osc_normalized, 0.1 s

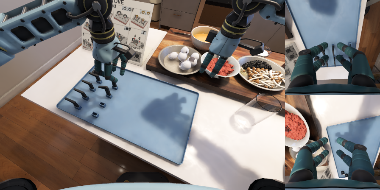R 468 -236 198, 2 1 -100, -82 57 -1, 20, tips 19 -18 131, 19 18 131, -19 19 131, -19 -18 131. L 443 99 197, 1 -1 -100, -86 52 -1, 21, tips 19 18 131, 19 -18 131, -19 -18 131, -19 18 131. Base. Head 0 55. Camera 126 1 524, 57 0 -82, 0 -100 0

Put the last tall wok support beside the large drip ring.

[0.002, 0.003, 0.000, 0.000, 0.000, 0.000, 0.64, 0.000, 0.000, 0.000, 0.000, 0.000, 0.000, 0.000, 0.000, 0.000, 0.000, 0.000, 0.000, 0.002, 0.003, -0.001, 0.000, 0.000, 0.000, 0.63, 0.000, 0.000, 0.000, 0.000, 0.000, 0.000, 0.000, 0.000, 0.000, 0.000, 0.000, 0.000, 0.001, 0.116, 0.024, 0.000, 0.000]
